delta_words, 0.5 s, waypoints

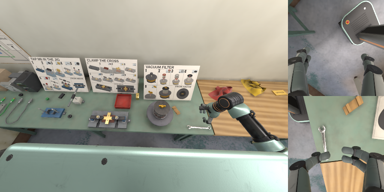R 401 626 241, -1 100 7, 7 -7 99, 25, tips 0 -22 130, 12 21 130, -12 20 130. L -328 777 -1, 0 100 0, 75 0 -67, 126, tips 0 75 145, 12 -74 147, -12 -74 147. Base. Camera 1609, 0 84 54, 100 0 0

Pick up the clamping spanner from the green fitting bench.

R left 3 down 108 near 45 tipnear 4 tipright 1 open 1t500500500i500500500m500500500 L right 0 B500500500
